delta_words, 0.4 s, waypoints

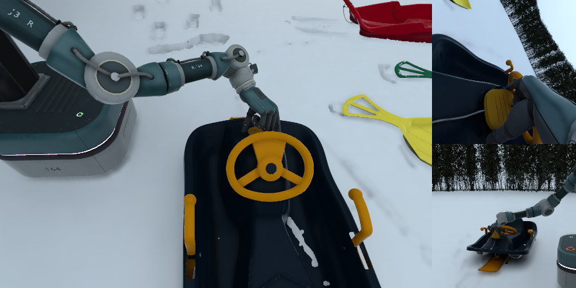R 148 475 422, 0 91 -42, 81 -24 -53, 68, tips 15 -9 124, 16 105 124, 6 44 73, -10 40 65, -22 40 58. Camera 685, 2 78 62, 100 -2 0

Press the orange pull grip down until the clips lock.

R left 8 up 14 away 11 close 2t500499500i500499500m500500500r500500500l500499502
